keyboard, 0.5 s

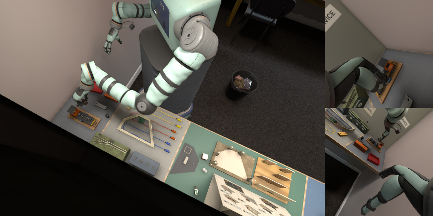R -230 809 727, 0 100 0, -65 0 -76, 81, tips 13 -10 103, 18 89 104, 3 90 105. L -350 825 385, 0 100 0, 70 0 71, 11, tips 13 -27 104, 15 -51 105, 4 -51 105. Base. Camera 932, 5 92 40, 100 -6 0

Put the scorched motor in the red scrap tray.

L> d12 f17 w108 e33 x11 thumb -1 -1 -1
